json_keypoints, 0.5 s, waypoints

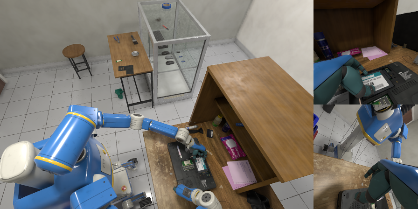R 466 -305 165, 14 12 -98, -64 77 0, 34, tips 15 13 124, 15 81 126, 6 43 74. L 678 -184 90, -11 -56 -82, -98 18 0, 24, tips 15 -20 124, 15 -74 125, 6 -43 74. Base. Camera 291 -353 1109, 24 55 -80, 92 -39 1
{"right": {"points": [449.4, -318.9, 282.6, 483.0, -325.9, 164.5, 448.6, -284.2, 164.6], "thumb": [15.2, 12.9, 124.3], "index": [15.0, 80.8, 125.8], "middle": [6.5, 43.2, 74.0]}, "left": {"points": [690.6, -116.4, 188.8, 656.1, -179.9, 90.6, 699.3, -188.0, 90.4], "thumb": [14.6, -19.7, 123.8], "index": [15.0, -73.7, 125.2], "middle": [6.5, -43.5, 74.1]}, "base": [0.0, 0.0, 0.000]}

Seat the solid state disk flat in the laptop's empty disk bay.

{"right": {"points": [449.4, -318.8, 282.7, 482.9, -325.7, 164.5, 448.6, -284.2, 164.6], "thumb": [14.9, 12.8, 124.4], "index": [15.0, 80.6, 125.8], "middle": [6.3, 43.5, 73.6]}, "left": {"points": [689.2, -126.2, 172.9, 654.7, -189.8, 74.6, 698.0, -197.9, 74.5], "thumb": [14.7, -19.5, 123.9], "index": [15.0, -73.8, 125.2], "middle": [6.5, -43.6, 73.4]}, "base": [0.0, -0.1, 0.000]}
